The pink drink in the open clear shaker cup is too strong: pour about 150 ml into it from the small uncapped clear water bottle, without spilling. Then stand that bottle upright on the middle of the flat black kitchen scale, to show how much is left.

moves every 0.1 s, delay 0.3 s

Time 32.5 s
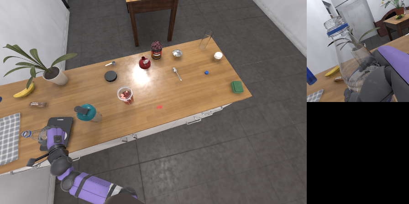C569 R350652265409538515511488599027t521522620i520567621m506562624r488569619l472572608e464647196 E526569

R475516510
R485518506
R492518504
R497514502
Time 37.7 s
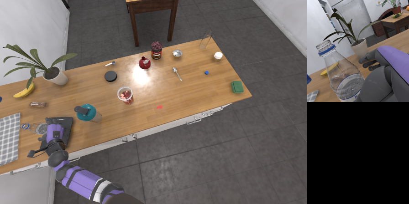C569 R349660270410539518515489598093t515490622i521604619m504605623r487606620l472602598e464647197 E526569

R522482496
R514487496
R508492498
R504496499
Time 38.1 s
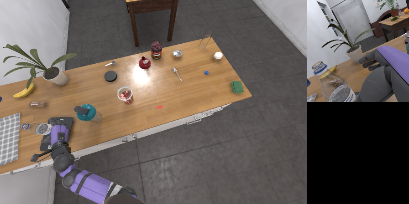C569 R360652268410539518515489598093t515490622i521604619m504605623r487606620l472602598e474648193 E526569

hold
hold
hold
hold
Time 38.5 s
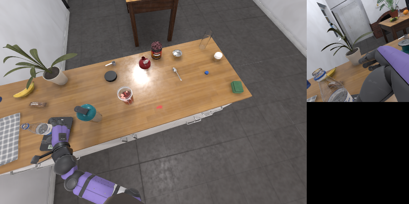C569 R363649267410539518515488598093t515490622i521604619m504605623r487606620l472602598e476648192 E526569

hold
R499500500
hold
hold
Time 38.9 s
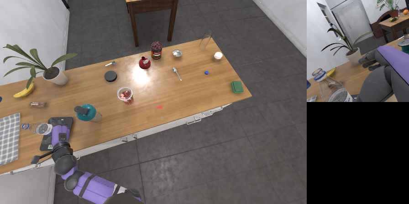C569 R363649267410539518515488598093t515490622i521604619m504605623r487606620l472602598e476648192 E526569

hold
hold
hold
hold
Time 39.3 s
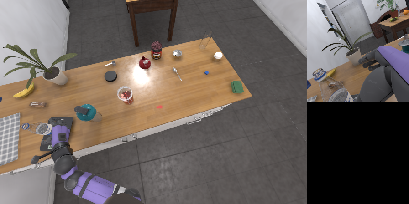C569 R363649267410539518515488598093t515490622i521604619m504605623r487606620l472602598e476648192 E526569

hold
hold
hold
hold
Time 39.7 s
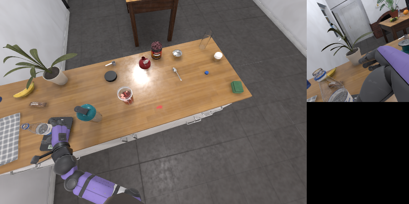C569 R363649267410539518515488598093t515490622i521604619m504605623r487606620l472602598e476648192 E526569

hold
hold
hold
hold
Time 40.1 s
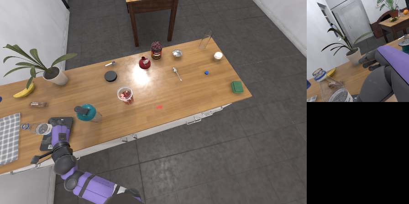C569 R363649267410539518515488598093t515490622i521604619m504605623r487606620l472602598e476648192 E526569

hold
hold
hold
hold
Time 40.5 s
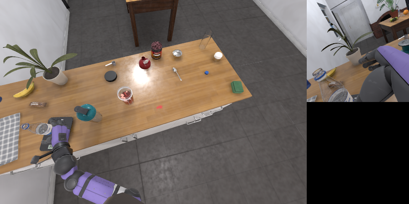C569 R363649267410539518515488598093t515490622i521604619m504605623r487606620l472602598e476648192 E526569

done
